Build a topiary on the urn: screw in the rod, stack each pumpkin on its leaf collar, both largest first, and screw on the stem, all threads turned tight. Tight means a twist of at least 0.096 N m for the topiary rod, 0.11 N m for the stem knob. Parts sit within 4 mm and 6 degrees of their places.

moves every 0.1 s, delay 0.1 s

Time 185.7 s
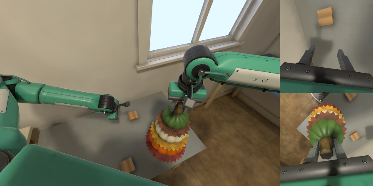C546 R537597318500600500401500513038e628547294 L464659354508593535499536407061e373574323

R501499499500504500500
R501499499500522500500e500495499
R501499499500542500495
R501499499500553500500
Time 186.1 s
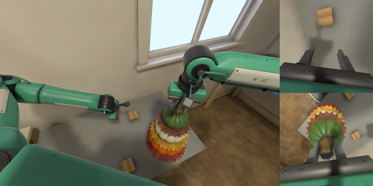C546 R537597318500600500403500525036e628546294 L464659354508593535499536407061e373574323

R500499499500556500500
R500499498500556500500e501490498
R500499498501556500500
R500499499501555500500
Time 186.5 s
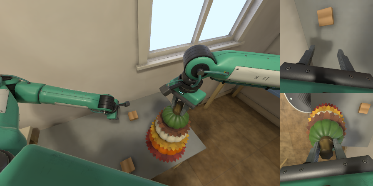C546 R537597318500600500448500586036e627543294 L464659354508593535499536407061e373573323

R500499499500555500500
R501499499500555501500e500490497
R500499499500555501500
R500499499500555500500
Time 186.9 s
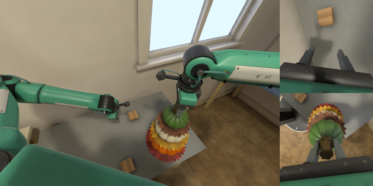C546 R538597318500600500525500597036e627539293 L464659354508593535499536407061e373574323

R500499499500555500500
R500499499500555500500
R500499499500556500500
R500499499500555500500e498489498
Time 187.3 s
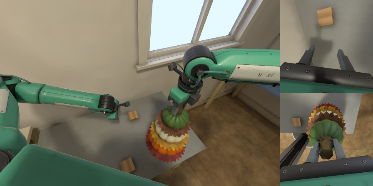C546 R537597318500600500587500550036e627536292 L464659354508593535499536407061e373574323

R500499499500555500500
R500499499500555500500
R500499499500556500500
R500499499500556500500e497487497
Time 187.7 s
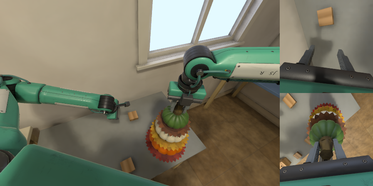C546 R537597318500600500596500474036e626531291 L464659354508593535499536407061e373574323

R500499498500556500500
R500499498500556500500
R500499499500552500500
R500499499500535500500
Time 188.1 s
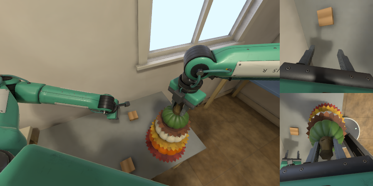C546 R538597318500600500549500413037e625526290 L464659354508593535499536407061e373573323

hold
R500499499500503500505
hold
hold
hold
